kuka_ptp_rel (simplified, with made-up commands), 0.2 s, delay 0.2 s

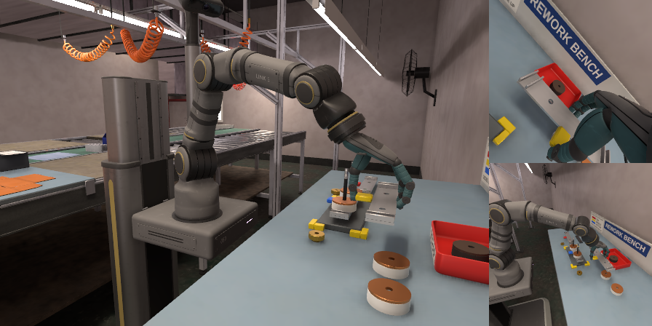R joints 27 17 5 88 19 42 -33, 551 -147 102, 1 0 -100, 100 1 1, 60, tips 13 4 104, 17 76 105, 3 76 105. Torso joints 425. Base. Camera 582 -698 258, -45 87 -19, 89 46 0

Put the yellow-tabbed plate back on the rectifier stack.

PTP_REL {A1 -3.36, A2 -6.21, A3 1.67, A4 5.08, A5 -3.89, A6 0.09, A7 7.45}
GRIP(44.8)
